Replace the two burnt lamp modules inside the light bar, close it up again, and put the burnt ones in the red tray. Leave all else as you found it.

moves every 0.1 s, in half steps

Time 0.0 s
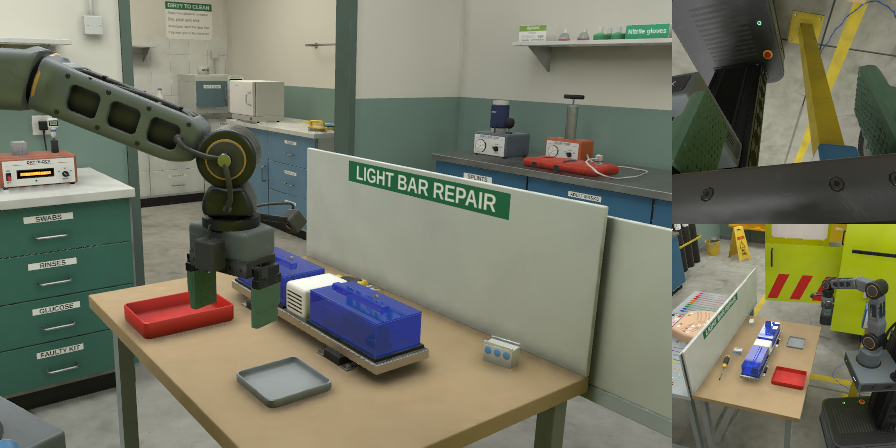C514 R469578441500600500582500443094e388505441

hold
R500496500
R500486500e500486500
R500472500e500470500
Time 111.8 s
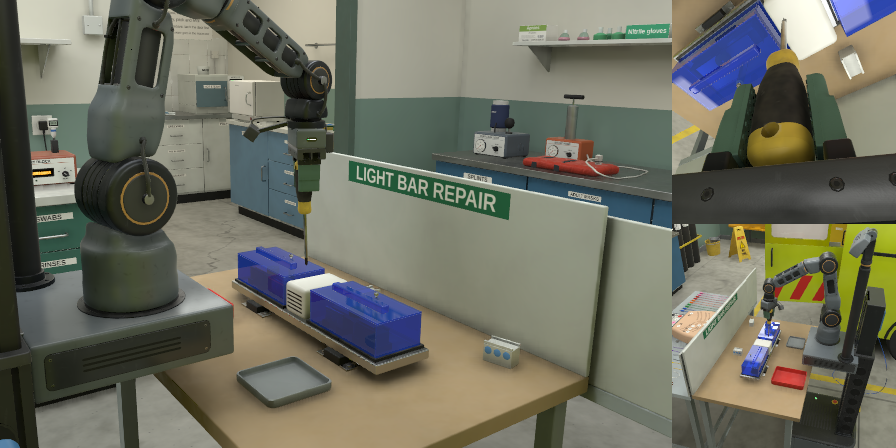C514 R484558552501600500476500597033e434470496

R369514556
R372518553500498500500
R372522548502498492500
R371526545505500480500
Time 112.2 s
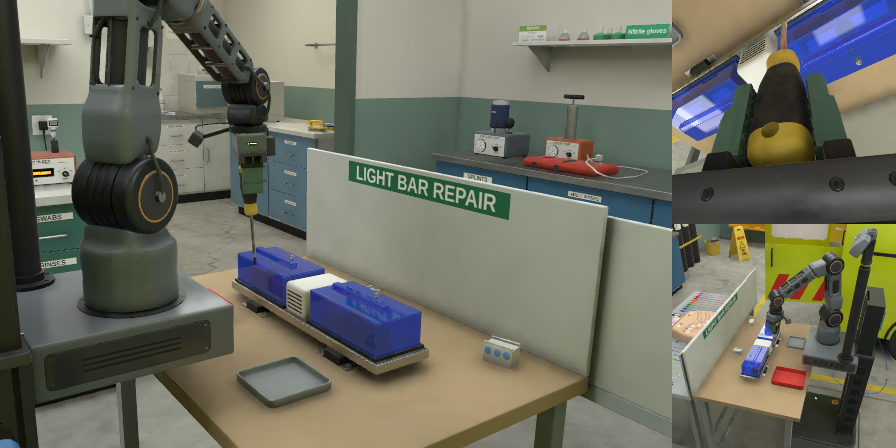C514 R457562563506600501475501597033e428470494

R373532542511500467500
R377536540513498456500
R379542533513498452500
R380546532514498450500
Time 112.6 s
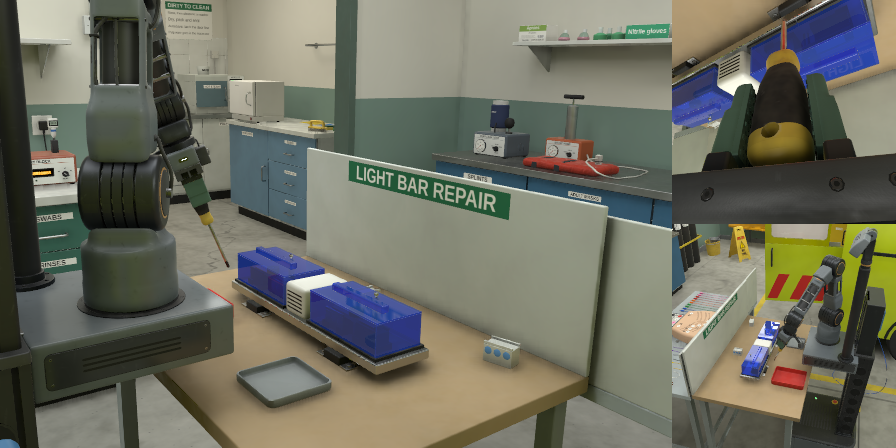C514 R432570571538592509474501597033e423470499

R382554528517500449500
R384560525517500449500
R389568521515498448500
R395576518515498448500
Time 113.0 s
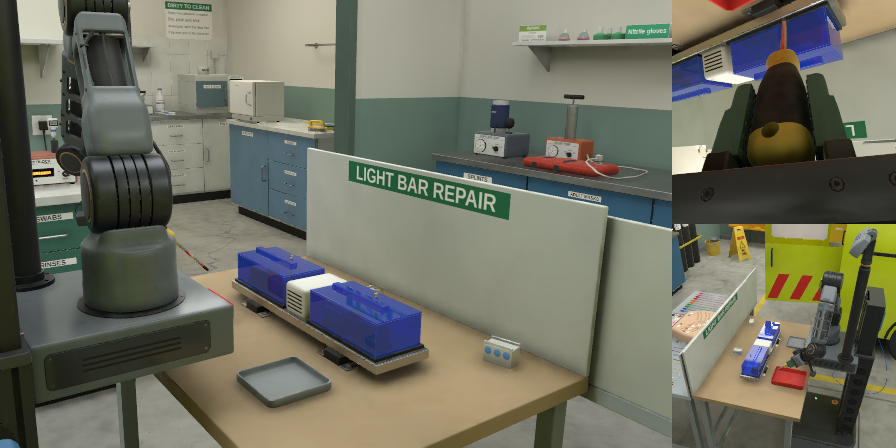C514 R407583576570569519474500596033e404479519

R405586514515498448500
R414596510515498448500
R429602508515498448500
R446606507513498452500
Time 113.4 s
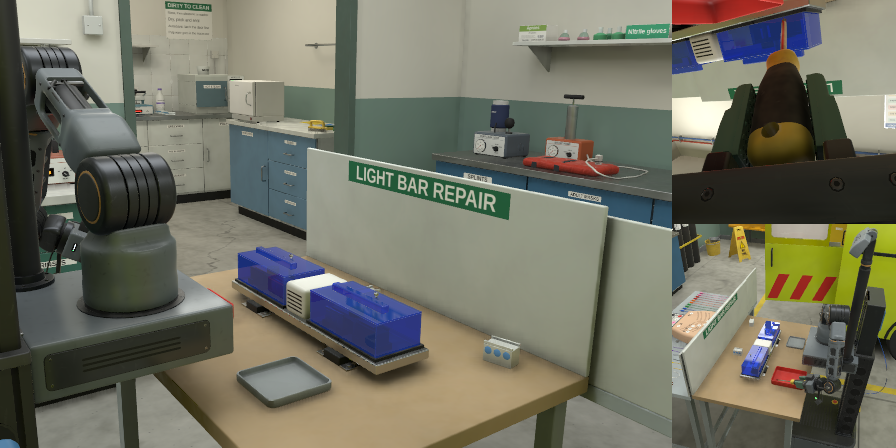C514 R390603579590536526473500596033e377507534

R465602504512498458500
R480592502511500462500
R490568501508500472500
R497546501503500483500
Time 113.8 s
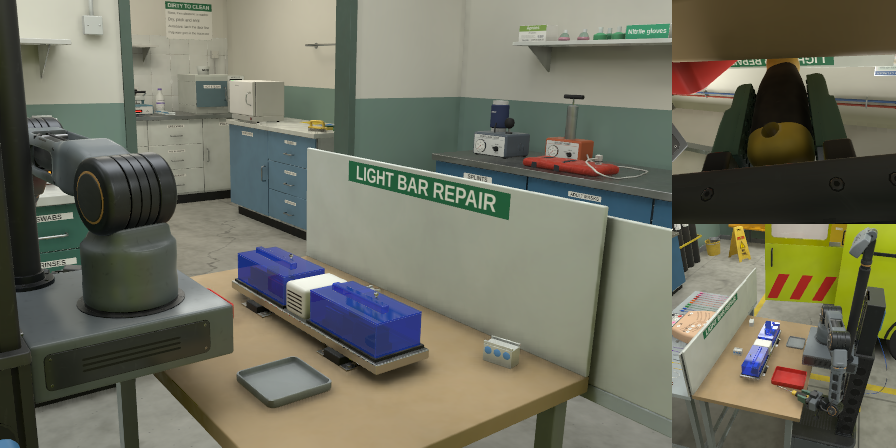C514 R386620579595511528472500596033e366537538

R502532501502500492500
R502526501
R502516501
hold
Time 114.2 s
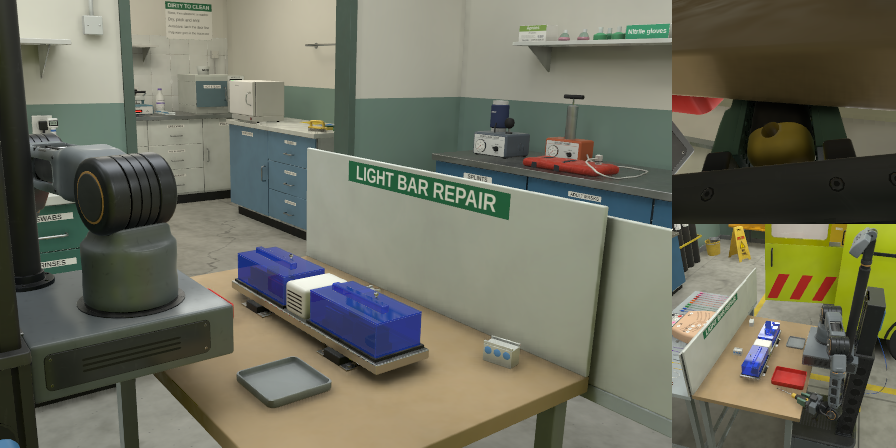C514 R386625579596509528472499596033e366545539

hold
R500500500499500502529
hold
hold
hold
